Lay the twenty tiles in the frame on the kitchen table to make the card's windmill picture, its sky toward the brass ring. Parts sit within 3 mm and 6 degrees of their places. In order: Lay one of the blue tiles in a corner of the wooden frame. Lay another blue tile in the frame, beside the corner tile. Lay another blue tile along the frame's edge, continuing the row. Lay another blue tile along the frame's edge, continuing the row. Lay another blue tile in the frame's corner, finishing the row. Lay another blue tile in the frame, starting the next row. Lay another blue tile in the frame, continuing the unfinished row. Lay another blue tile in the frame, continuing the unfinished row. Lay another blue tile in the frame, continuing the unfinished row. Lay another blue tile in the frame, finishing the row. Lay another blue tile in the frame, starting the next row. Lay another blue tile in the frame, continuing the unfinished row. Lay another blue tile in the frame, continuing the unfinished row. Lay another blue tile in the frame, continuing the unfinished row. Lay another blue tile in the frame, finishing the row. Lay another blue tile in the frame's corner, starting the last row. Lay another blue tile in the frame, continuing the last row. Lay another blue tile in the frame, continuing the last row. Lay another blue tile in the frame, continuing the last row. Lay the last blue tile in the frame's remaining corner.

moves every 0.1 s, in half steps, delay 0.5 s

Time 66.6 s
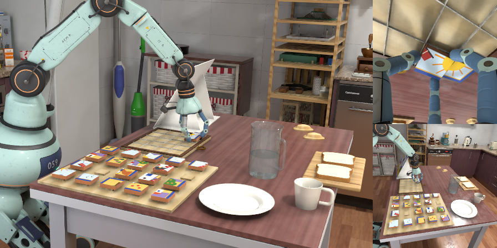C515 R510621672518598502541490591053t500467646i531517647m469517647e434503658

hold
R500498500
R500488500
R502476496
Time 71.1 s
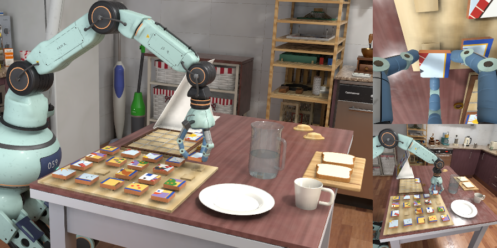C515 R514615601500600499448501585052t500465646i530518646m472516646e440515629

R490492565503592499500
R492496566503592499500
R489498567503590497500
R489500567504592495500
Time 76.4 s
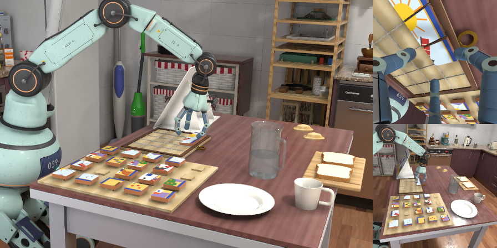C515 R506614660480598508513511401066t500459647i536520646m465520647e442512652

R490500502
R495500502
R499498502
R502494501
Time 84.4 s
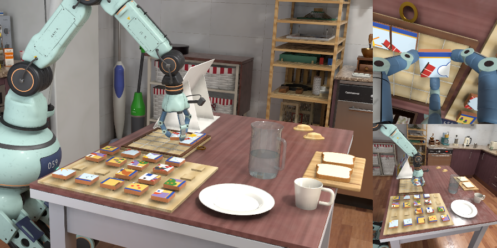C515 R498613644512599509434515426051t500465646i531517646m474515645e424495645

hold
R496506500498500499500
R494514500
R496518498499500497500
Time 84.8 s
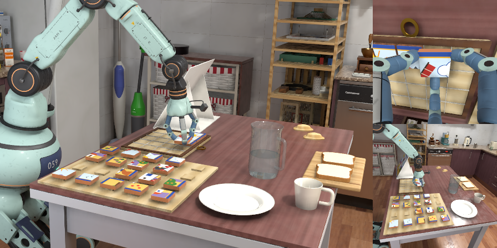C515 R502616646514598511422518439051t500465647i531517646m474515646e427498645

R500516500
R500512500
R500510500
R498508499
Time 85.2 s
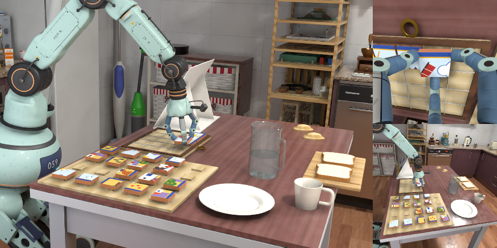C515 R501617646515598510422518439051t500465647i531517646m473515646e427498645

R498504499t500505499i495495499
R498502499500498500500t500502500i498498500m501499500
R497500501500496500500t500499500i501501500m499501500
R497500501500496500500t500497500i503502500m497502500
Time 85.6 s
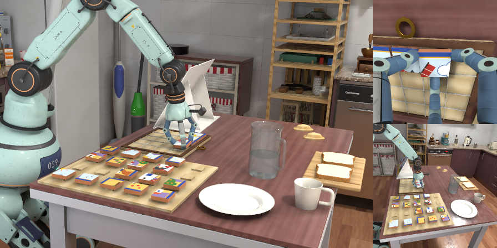C515 R501620646516598510423518439051t500465647i531517646m473515646e428499645

R498500499500496500500t500496500i505502500m495503500
Rt500495499i505503500m493504500
R500500500t500497500i502501500m494504500
Rt500499500i501501500
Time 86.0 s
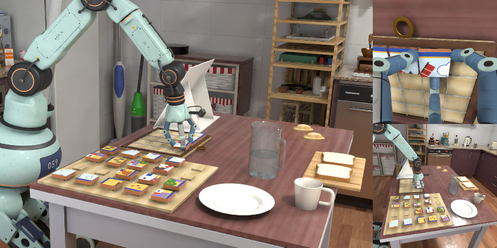C515 R501621646516598510423518439052t500464647i531517646m473515646e429499645

hold
R500498500
R500488500
R501476503499498502500
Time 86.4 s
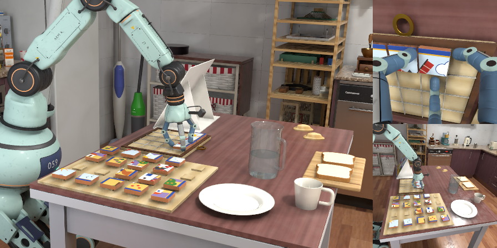C515 R500621646515598510425518437062t500460647i535520647m468518646e429499645

R506470507499484508500
R512468514501468513500
R517476520505452519500
R519484523508444523500
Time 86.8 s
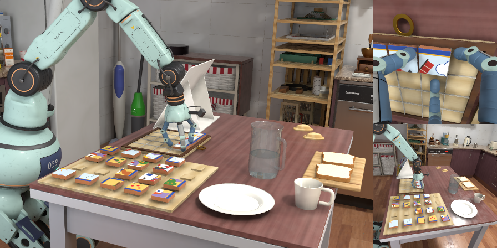C515 R500621646515598510425518437066t500459647i536520647m465520646e429499645

R516494520509450521500
R510502513508460516500
R505514504505478509500
R502522501
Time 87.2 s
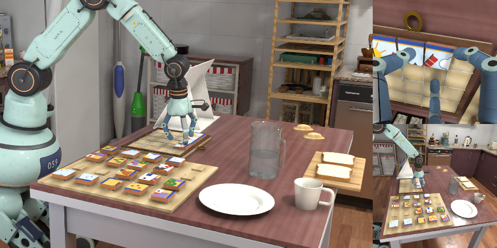C515 R501615648509599512432514428066t500459647i536520647m465521646e428499646

R500520500
R500516500
R496510500
R492504503
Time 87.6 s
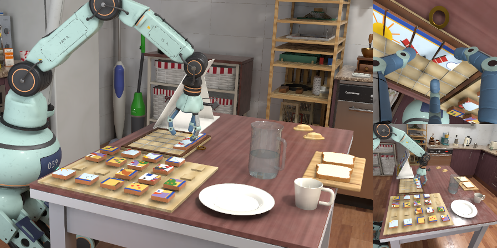C515 R504613652488598516461511408066t500459647i536520647m465521646e437507646

R491500505
R492498503
hold
hold
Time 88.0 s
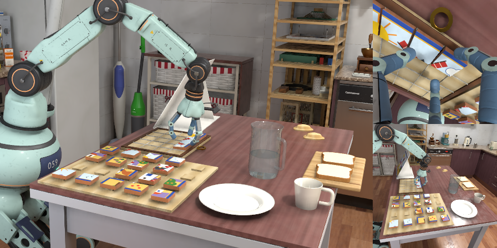C515 R504617652487598517464511407066t500459647i536520647m465521646e439510646

R502494501
R502486501
R500480500
R499480497498500499500
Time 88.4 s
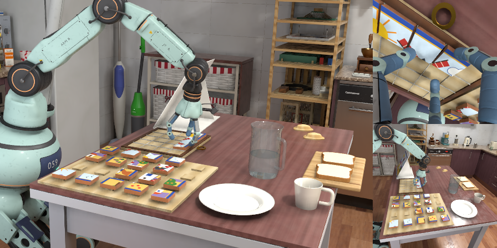C515 R502618653487598517464511407066t500459647i536520647m465521646e438509646

R497490486485500489500
R493504475472500479500
R493512475475500481500
R496516479488500488500
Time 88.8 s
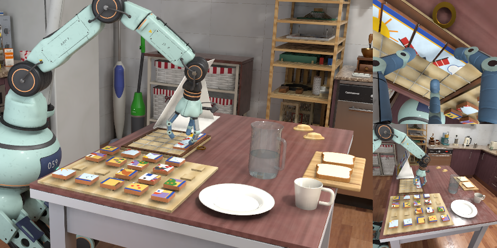C515 R502616653487598517464511407066t500459647i536520647m465521646e438508646

R499512487
R500504496
R498500499498500499500
R500500500
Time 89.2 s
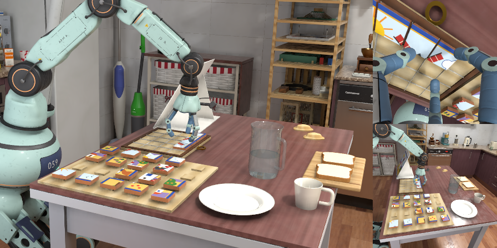C515 R502614650495600506464504407066t500459647i536520647m465521646e433503648

hold
R499500497
R498498484500506500500
R495498465500514500500
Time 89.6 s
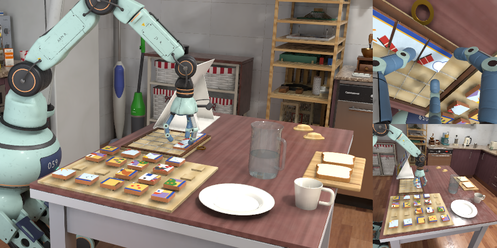C515 R501617647500600501465501407066t500459647i536520647m465521646e432502648

R492494436500524500500
R488488410500534500500
R487486392500536500500
R486486383500538500500
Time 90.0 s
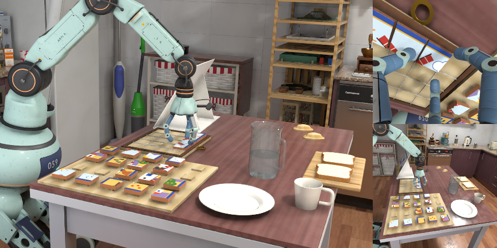C515 R501617646500600500465500407066t500459647i536520647m465521646e432502648

R488494395500538500500
R488504415497534501500
R493512445497526501500
R497516471498518499500
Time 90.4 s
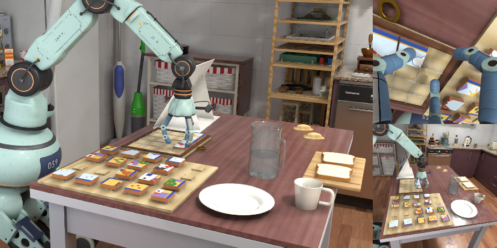C515 R500615633500600500449500414066t500459647i536520647m465521646e430501643

R498512488
R499506497500502500500
hold
hold
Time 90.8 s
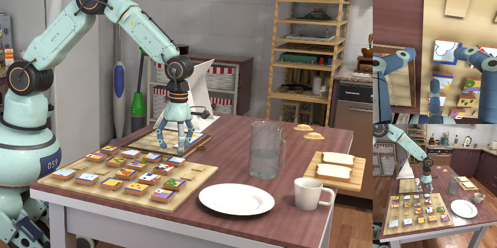C515 R497614610500600500427500432066t500459647i536520647m465521646e429502634

R502508501
R502518501
R503524499
R502522501t500501500
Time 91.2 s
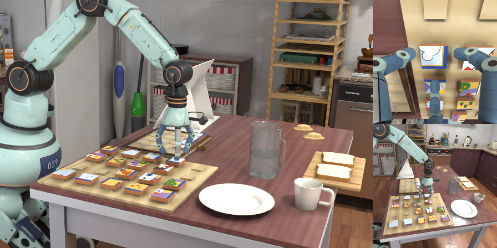C515 R496616606500600500421500438066t500459647i536520647m465521646e430503632

R500518500t500504499i495497499m505497499
R500510500t500505500i496498500m504498500
R500504500t500511500i490494500m510494500
R500502500t500503500i496498500m503498500
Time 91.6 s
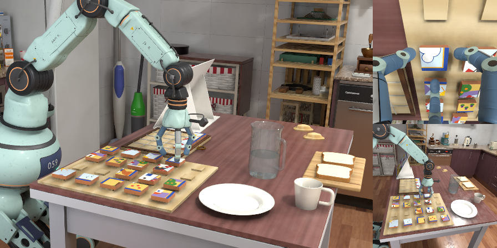C515 R497618606500600500421500438066t500459647i536520647m465521646e431504631

Rt500505498i493496498m506496498
Rm504497498
Rt500508498i492494497m507497498
R500498500i492494498
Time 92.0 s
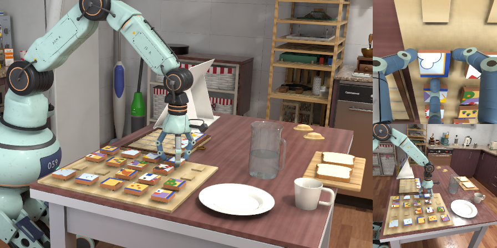C515 R497622606500600500421500438060t500462646i533519646m468519646e433506631

R500488500
R499476502500498500500
R501470509500486500500
R500468520500472500500
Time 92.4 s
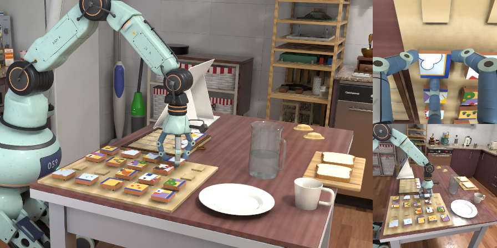C515 R497622606500600500421500438053t500465646i530518646m471516646e433506631

R500472537500448500500
R498476556500426500500
R497484568499416497500
R497490575499410493500
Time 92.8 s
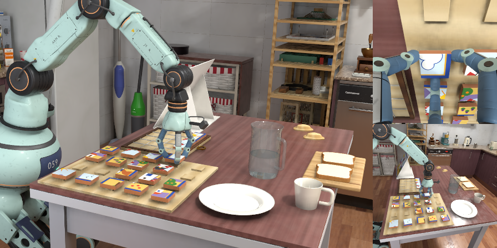C515 R497619606500600500423500437053t500466646i530518646m472517646e432505631

R497498568498410488500
R497504559495410485500
R498510547494412484500i492493498
R498512536494420484500
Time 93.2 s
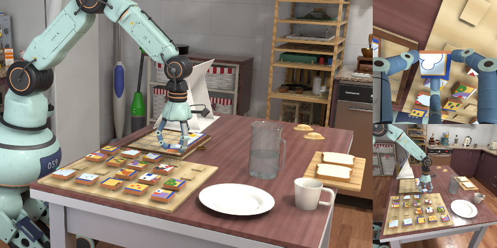C515 R497613616501600500458500409053t500466646i530518646m472517646e429501636

R497512523494440489500
R498510510495462491500
R500506504498482495500
hold
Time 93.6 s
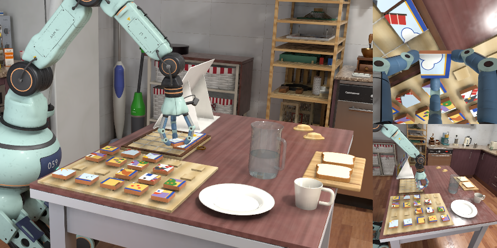C515 R496613630510599500524497403053t500466646i530518646m472517646e424496642

R500500500
hold
Ri492492497m505496499
R499506502501500498500
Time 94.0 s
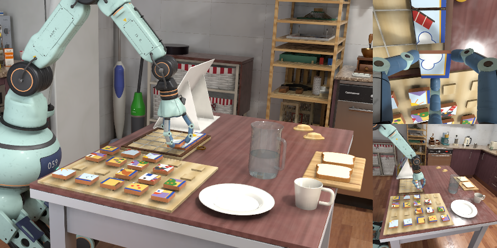C515 R496616635519598501560489421053t500466646i531518647m472517646e422494644

R500514506
R500518506501500498500
R499516502
R500514500
R500510500
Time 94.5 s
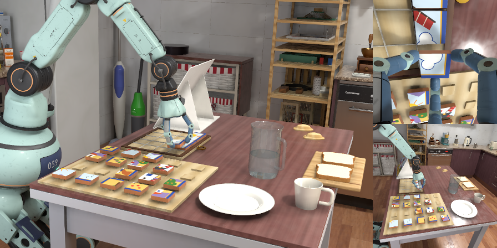C515 R496616635519598501560489421053t500465646i531517647m472517646e422494643

hold
R498502499t500505499i494495498m504498499
R499502497498502499500t500502500i498498500m501499500
Rt500499500i501501500m499501500
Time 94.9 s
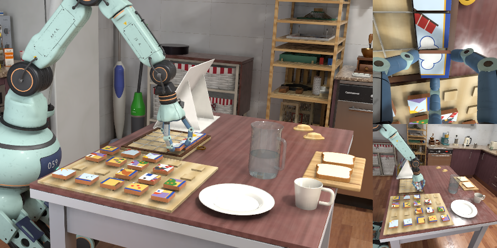C515 R496620636520598502560489421053t500465646i531517647m472516646e424495643

R501500498500504500500t500497500i503502500m497502500
Rt500495500i504502500m496503500
R501498498t500495500i504502500m495503500
Rt500497500m496502500
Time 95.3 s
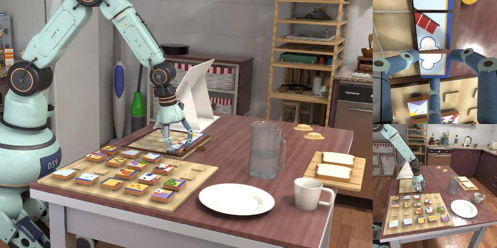C515 R496621635520598501560489421053t500465647i531517647m472517646e425496643

R500500500t500499500i501501500
hold
hold
hold
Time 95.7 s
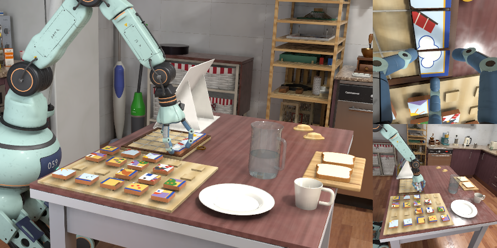C515 R496621635520598501558488420061t500461647i534519647m468519646e425496643

R500488500
R500478500502502501500
R500476500503510508500
R502480501506518518500
R504486502509528525500
R505486504508538534500
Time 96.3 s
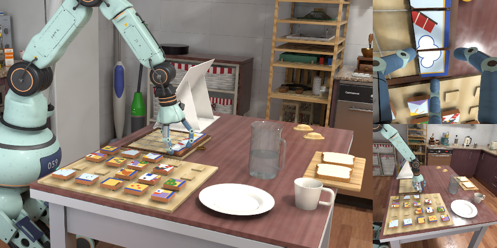C515 R496621635520598501558488420066t500459647i535521647m465520646e425496643

R505488504506542537500
R505492504504540536500
R503496503502534531500
R503500503501524522500
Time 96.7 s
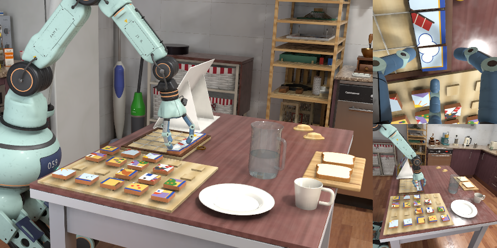C515 R496616635515599502553494415066t500459647i535521647m465520646e424495643

R502510501500512511500
R500520500
R500520500500500500500
R498516499
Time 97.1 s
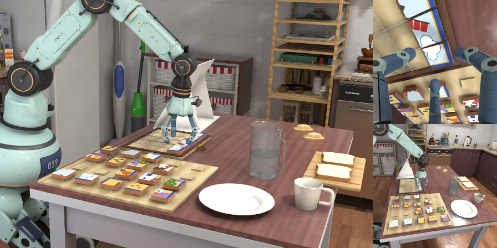C515 R496613636489599506525509404066t500459647i535521647m465520646e432502642

R496510500
R492504503
R492500503
R492498503
